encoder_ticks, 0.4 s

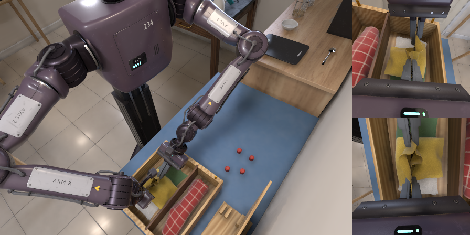R joints 84 65 -121 109 -57 4 36, 323 -267 82, -22 22 -95, 97 10 -20, 3. L joints 71 13 -120 98 -10 -9 -102, 326 -180 102, -1 -74 -67, -99 -10 13, 2. Torso joints 823. Base. Camera 651 -292 901, -48 34 -80, 69 72 -10
2998,2788,670,3284,1405,2095,2457,3,2856,2199,682,3158,1936,1942,885,2,823,0,0,2048

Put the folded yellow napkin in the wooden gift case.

2978,2708,677,3190,1383,2156,2464,0,2853,2190,686,3101,1918,2001,895,0,823,0,0,2048
